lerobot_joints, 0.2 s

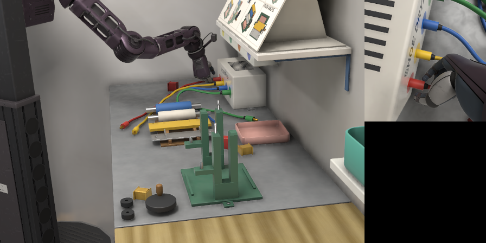R joints 15 36 7 73 26 -75 153, 498 -480 882, 80 -2 -60, -57 -30 -76, 15, tips 12 21 104, 13 60 106, 5 37 60, -8 33 53, -18 33 47. Torso joints 782. Base. Camera -1305 -1494 1447, 79 51 -34, 53 -85 -5
{"j1.pos": 15.2, "j2.pos": 36.3, "j3.pos": 7.2, "j4.pos": 73.0, "j5.pos": 25.9, "j6.pos": -75.3, "j7.pos": 153.1, "grip.pos": 18, "thumb_x.pos": 12.2, "thumb_y.pos": 20.9, "thumb_z.pos": 104.2, "index_x.pos": 12.7, "index_y.pos": 59.8, "index_z.pos": 105.7, "middle_x.pos": 5.5, "middle_y.pos": 36.8, "middle_z.pos": 60.3, "ring_x.pos": -8.1, "ring_y.pos": 33.2, "ring_z.pos": 52.7, "little_x.pos": -18.3, "little_y.pos": 33.1, "little_z.pos": 46.8, "t1.pos": 781.6, "forward.pos": 0.0, "left.pos": 0.0, "turn_left.pos": 0.0}

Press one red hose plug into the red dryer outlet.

{"j1.pos": 9.0, "j2.pos": 38.0, "j3.pos": 8.0, "j4.pos": 81.3, "j5.pos": 25.6, "j6.pos": -73.2, "j7.pos": 150.5, "grip.pos": 18, "thumb_x.pos": 12.9, "thumb_y.pos": 20.6, "thumb_z.pos": 104.6, "index_x.pos": 12.8, "index_y.pos": 57.5, "index_z.pos": 105.2, "middle_x.pos": 5.5, "middle_y.pos": 36.4, "middle_z.pos": 61.5, "ring_x.pos": -8.2, "ring_y.pos": 33.2, "ring_z.pos": 53.9, "little_x.pos": -18.2, "little_y.pos": 33.0, "little_z.pos": 47.0, "t1.pos": 781.6, "forward.pos": 0.0, "left.pos": -0.1, "turn_left.pos": 0.0}
